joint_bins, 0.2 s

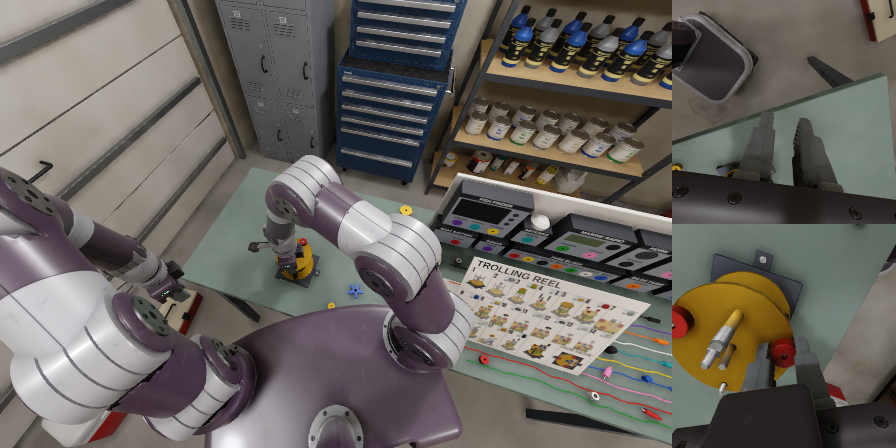R joints -38 38 34 87 2 20 128, 365 57 136, 0 1 -100, -100 2 0, 23. L joints 32 13 30 119 -1 18 -91, 304 342 240, 0 0 -100, 87 50 0, 22. Torso joints 899. Base. Camera 10 -12 901, 53 -12 -84, -22 -98 0

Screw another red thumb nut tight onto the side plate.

128 127 129 128 126 128 44 104 128 128 128 128 128 128 127 59 128 128 128 128
